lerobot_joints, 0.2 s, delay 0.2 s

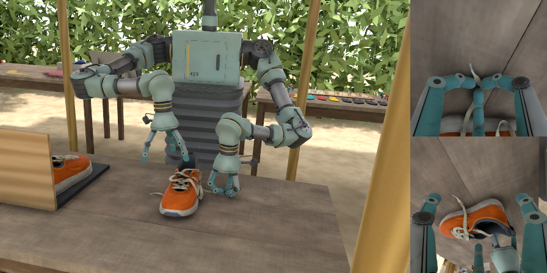R joints 70 31 -82 120 105 -107 1, 416 -74 110, 7 13 -99, -51 86 7, 142, tips 0 -82 147, 71 41 147, -71 41 147. L joints 41 27 -58 106 96 -130 -28, 429 130 -7, 0 0 -100, 72 69 0, 13, tips 0 15 133, 13 -7 132, -12 -7 132. Torso joints 393. Base. Camera 1448 172 535, -94 -11 -32, -13 99 5
{"right_j1.pos": 70.4, "right_j2.pos": 31.2, "right_j3.pos": -81.9, "right_j4.pos": 120.2, "right_j5.pos": 104.5, "right_j6.pos": -107.5, "right_j7.pos": 0.8, "right_grip.pos": 100, "right_thumb_x.pos": 0.0, "right_thumb_y.pos": -82.2, "right_thumb_z.pos": 147.0, "right_index_x.pos": 70.9, "right_index_y.pos": 41.0, "right_index_z.pos": 146.7, "right_middle_x.pos": -71.0, "right_middle_y.pos": 40.6, "right_middle_z.pos": 146.7, "left_j1.pos": 40.5, "left_j2.pos": 26.9, "left_j3.pos": -57.8, "left_j4.pos": 105.9, "left_j5.pos": 95.8, "left_j6.pos": -130.4, "left_j7.pos": -28.0, "left_grip.pos": 9, "left_thumb_x.pos": 0.0, "left_thumb_y.pos": 14.8, "left_thumb_z.pos": 132.7, "left_index_x.pos": 13.0, "left_index_y.pos": -7.2, "left_index_z.pos": 132.3, "left_middle_x.pos": -12.2, "left_middle_y.pos": -7.1, "left_middle_z.pos": 132.3, "t1.pos": 393.5, "forward.pos": 0.0, "left.pos": 0.0, "turn_left.pos": 0.0}

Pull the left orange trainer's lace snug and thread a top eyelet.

{"right_j1.pos": 70.4, "right_j2.pos": 31.1, "right_j3.pos": -81.9, "right_j4.pos": 120.1, "right_j5.pos": 104.5, "right_j6.pos": -107.5, "right_j7.pos": 0.8, "right_grip.pos": 100, "right_thumb_x.pos": 0.0, "right_thumb_y.pos": -82.8, "right_thumb_z.pos": 147.0, "right_index_x.pos": 71.2, "right_index_y.pos": 40.8, "right_index_z.pos": 147.0, "right_middle_x.pos": -71.3, "right_middle_y.pos": 41.4, "right_middle_z.pos": 146.7, "left_j1.pos": 40.4, "left_j2.pos": 26.8, "left_j3.pos": -57.7, "left_j4.pos": 105.7, "left_j5.pos": 95.6, "left_j6.pos": -130.3, "left_j7.pos": -28.3, "left_grip.pos": 2, "left_thumb_x.pos": 0.0, "left_thumb_y.pos": 9.8, "left_thumb_z.pos": 132.7, "left_index_x.pos": 9.1, "left_index_y.pos": -5.2, "left_index_z.pos": 133.3, "left_middle_x.pos": -8.1, "left_middle_y.pos": -5.2, "left_middle_z.pos": 133.1, "t1.pos": 393.5, "forward.pos": 0.0, "left.pos": 0.0, "turn_left.pos": 0.0}
